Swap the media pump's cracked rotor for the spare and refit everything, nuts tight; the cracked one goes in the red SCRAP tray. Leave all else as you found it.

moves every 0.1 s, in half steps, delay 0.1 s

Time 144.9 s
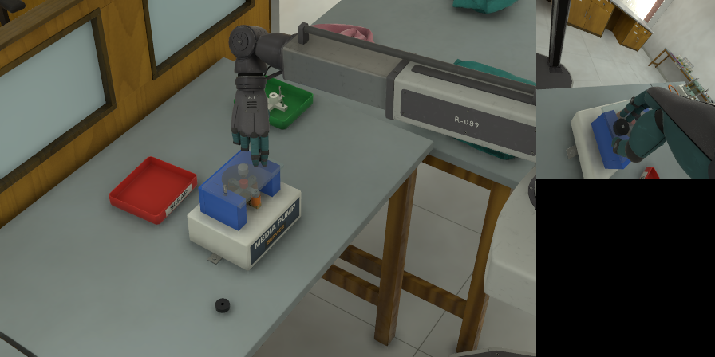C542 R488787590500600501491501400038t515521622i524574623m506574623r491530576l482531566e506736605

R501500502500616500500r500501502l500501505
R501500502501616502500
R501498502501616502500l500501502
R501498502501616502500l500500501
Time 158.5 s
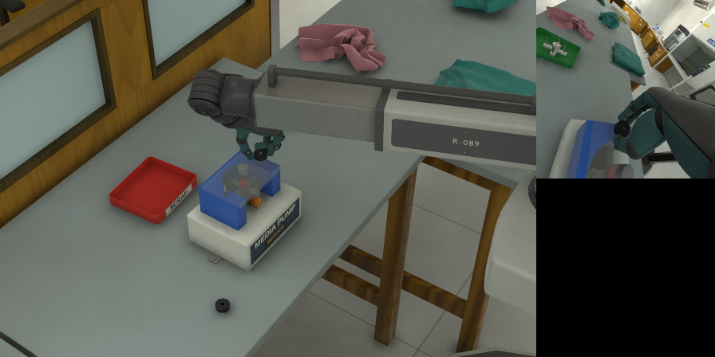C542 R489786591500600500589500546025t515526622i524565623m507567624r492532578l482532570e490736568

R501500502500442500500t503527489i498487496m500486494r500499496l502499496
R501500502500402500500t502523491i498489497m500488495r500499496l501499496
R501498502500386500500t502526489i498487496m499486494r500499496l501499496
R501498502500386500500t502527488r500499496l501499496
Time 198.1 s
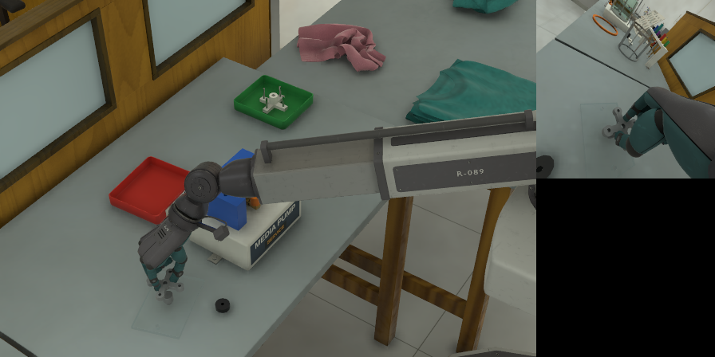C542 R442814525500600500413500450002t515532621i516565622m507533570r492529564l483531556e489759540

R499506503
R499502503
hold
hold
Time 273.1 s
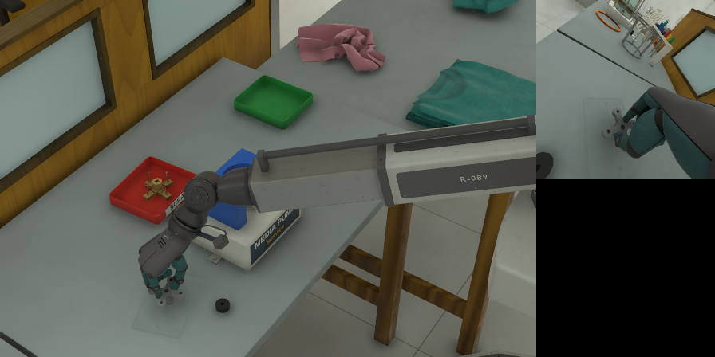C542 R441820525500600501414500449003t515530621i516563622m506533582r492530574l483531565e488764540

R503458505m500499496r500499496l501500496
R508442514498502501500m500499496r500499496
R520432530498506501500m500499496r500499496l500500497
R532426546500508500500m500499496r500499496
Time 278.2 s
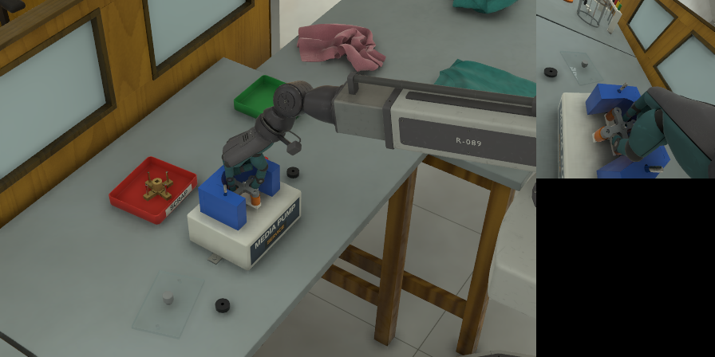C542 R479799578499600500401499485013t516523622i515570623m507532576r492529571l483531561e529746575

R502444503m499503508l500501506
R503434512m499502507r500501502l500501505
R503434526499498498500m500501504
R506448538t500504500i500496500
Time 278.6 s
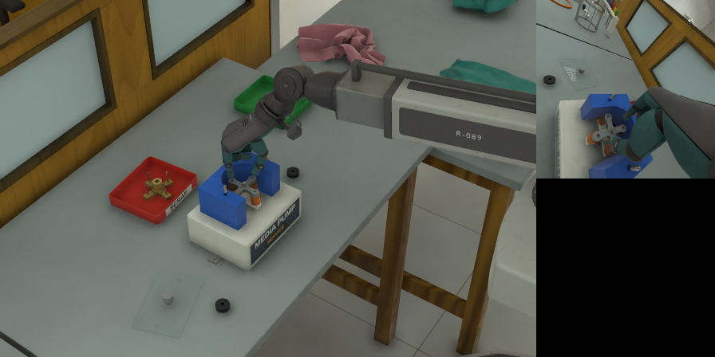C542 R480788579499600501401499485017t515522622i515572623m506536585r491531578l482532569e529737575

R510468552500498500500t500503500
R510486552t500508499i500491499m500499498r500499497l501500499
R508498542t500501500i500499500m500500501r500500499l500500501
R507506535500498500500t500501500i500498500m500500501l500500501
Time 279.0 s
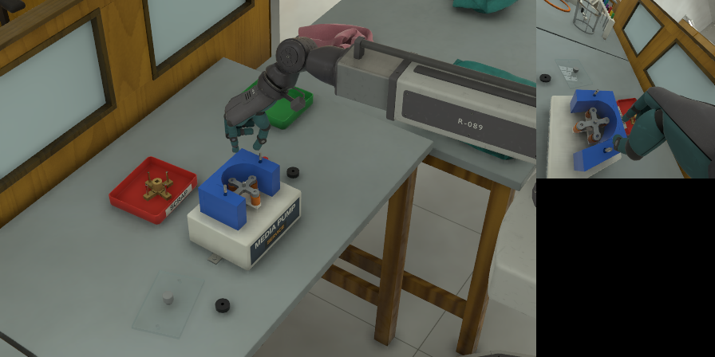C542 R481780589500600500401500484011t516526622i515567623m506536586r492531578l482532570e530730584

R508510537i500503500r500500501
R510516550
R513526566500498500500
R514542580
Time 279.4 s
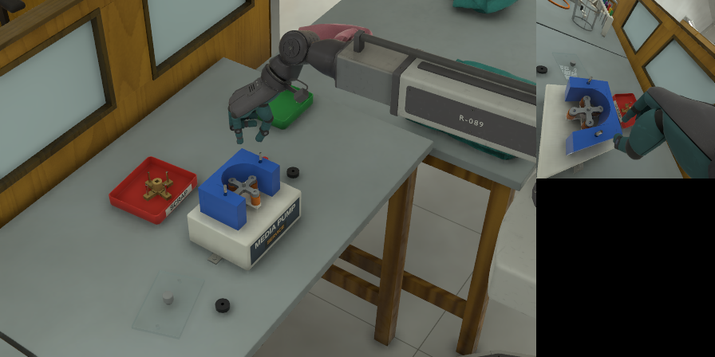C542 R483782597500600500401500483010t515527622i515568623m506536587r492531578l482532570e531732592

R517560589500498500500
R518572591500496500500
R517580589
R516582579502498499500
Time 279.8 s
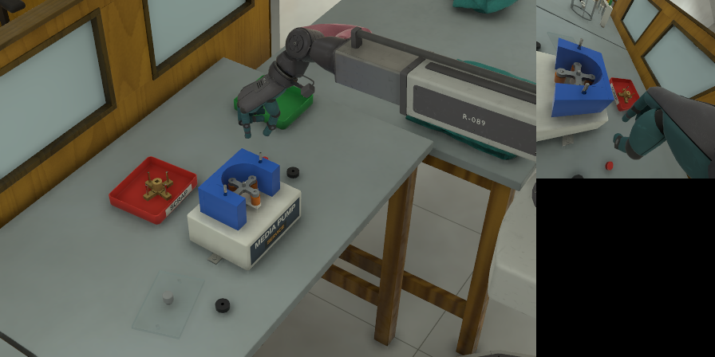C542 R487794616499600500402499480010t515527622i515568623m506536587r492531579l482532570e533742609

R514582564502498499500
R510576545
R506564526
R502548511
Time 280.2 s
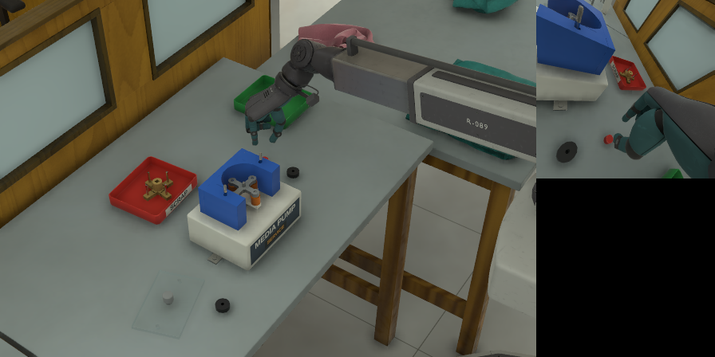C542 R490812630500600500402500479010t515527622i515568623m506536587r492531579l482532570e534758623

R499532503
R498518501
R500512500
hold
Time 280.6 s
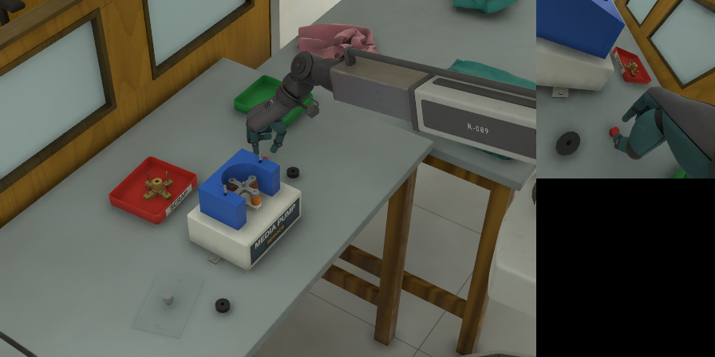C542 R490820632500600500402500479010t515527622i515568623m506536587r492531579l482532570e533765624

hold
hold
R498510504
R499520505
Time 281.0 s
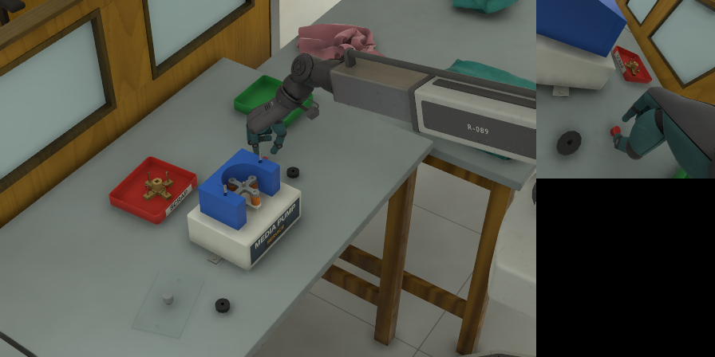C542 R490821632500600501402500479010t515527622i515568623m506536587r492531579l482532570e534765624

R499524505
R499522503t500501500i500497499
R500516500t500504500i501494499
R500510500i500496499
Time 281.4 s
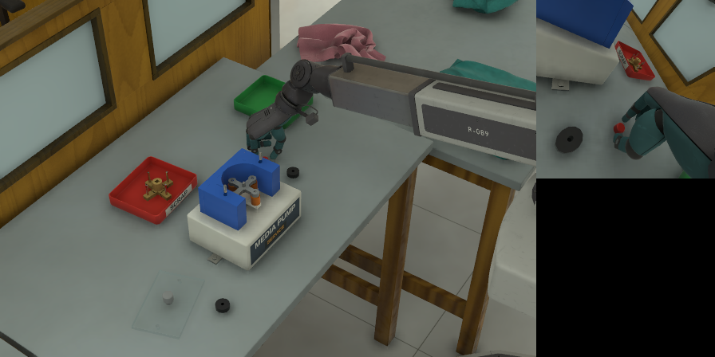C542 R490826632500600500402500479009t515528622i515566623m506536587r492531579l482532570e533769625

Rt500504500i500501500
Rt499504500
hold
Rt499500500i500505501
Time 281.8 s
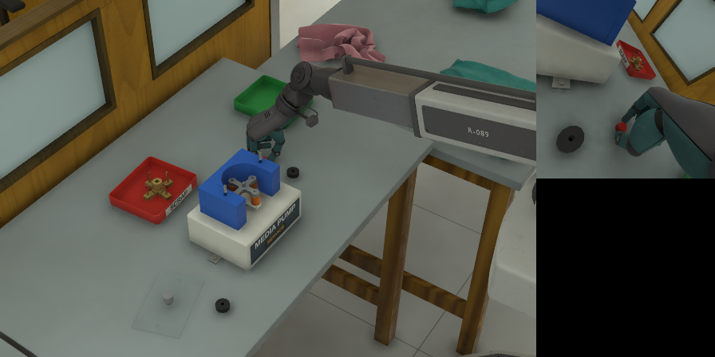C542 R490827632500600501402500479003t515533622i516565622m506536587r492531579l482532570e533770624

Rt501506498i501497500m500500498r500500498l501500499
Rt500502500i499502500m500501500r500500499l500500501
Rt500503501i499498500l500500501
Rt500501500i500497500m500500501l500500501
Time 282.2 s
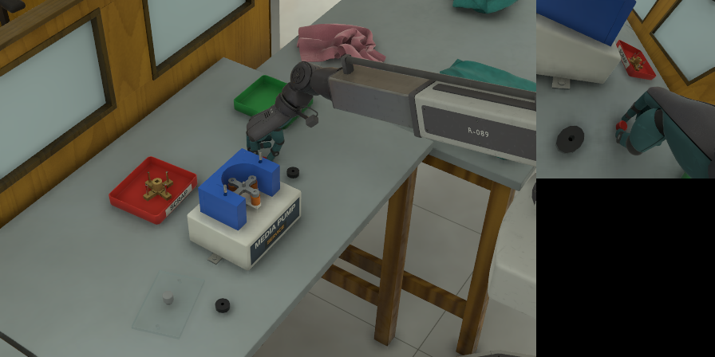C542 R490827632500600501402500479002t515535621i515567623m506536586r492531578l482532570e533770624

Rt501508497i501489498m500498497r500499497l501500498
Rt502514493i503483496m500498496r500499496l502499496
Rt502516493i503484496m500498496r500499496
R501490502m500498496r500499496l502499496
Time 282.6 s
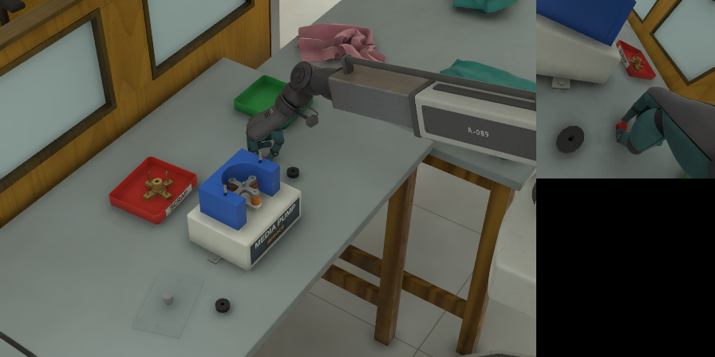C542 R490827632500600501402500479000t515536621i516564622m506535584r492531575l483531568e533770624

R500476500i502485496m500498496r500499496l502499496
R496454498i501484496m500499496r500499496l501499496
R493436492m500499496r500499496l501499496
R487416482m501499496r500499496
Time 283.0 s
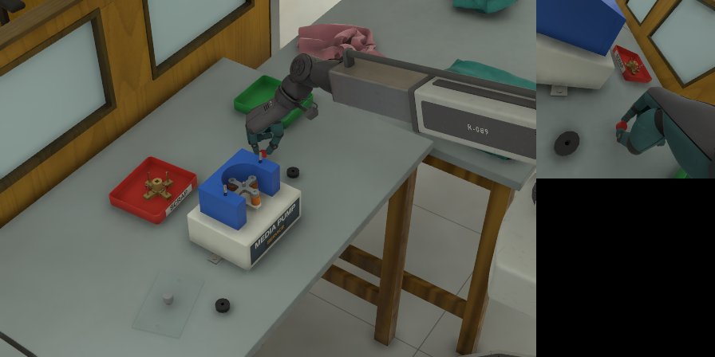C542 R489819632500600501402500479000t515537621i515564622m506533579r492529572l484530563e533766624

R478406466m501499496r500499496l501500498
R468406449m500499496r500499496
R461412437m500499496r500499496l500501499
R463420424500502500500
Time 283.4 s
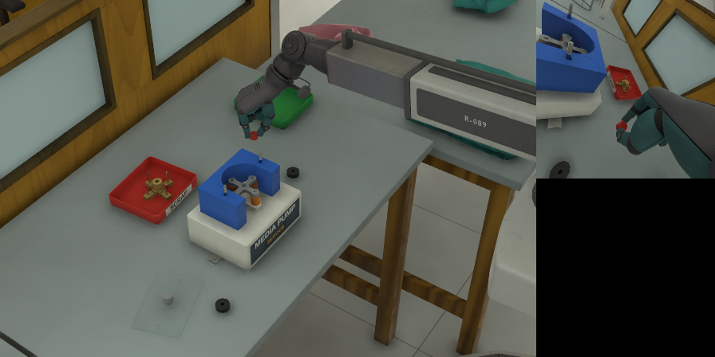C542 R484799623500600501402500479000t515537621i515564622m507532574r492528568l484529559e530748617

R467428415m500500497r500500497l500501499
R477440405498502501500
R488454396
R500470396498502501500m500501499r499501498l500501499
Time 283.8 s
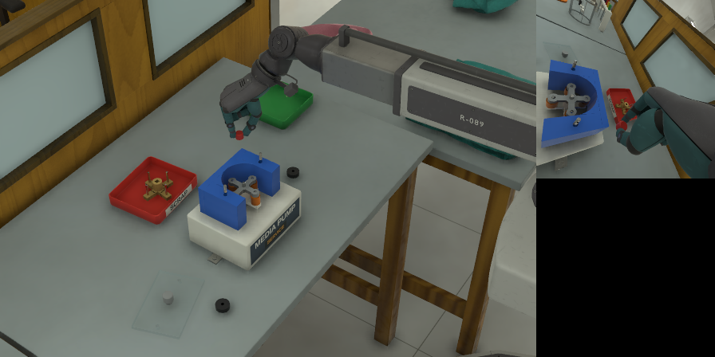C542 R478784602500600501402500481000t515537621i515564622m507532571r492528566l483530558e525734600

R507484401
R508500419497502499500
R507512440
R504530463
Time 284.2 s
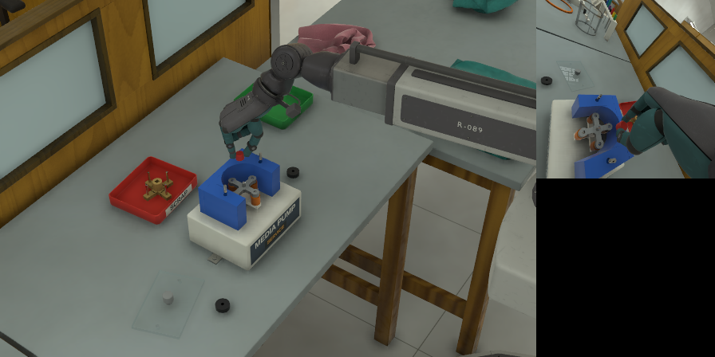C542 R479782582500600500402500483000t515537621i515564622m507533570r492529564l483531556e528731580

R502542480500500500500
R500536493
R500524500
R499514503
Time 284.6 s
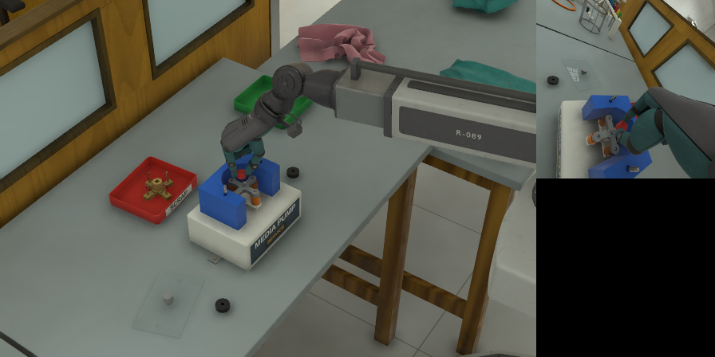C542 R479789578500600501402500483000t515537621i515564622m507533570r492529564l483531556e528737575

R499508503
R501504502
Rt503514495r500500498
hold
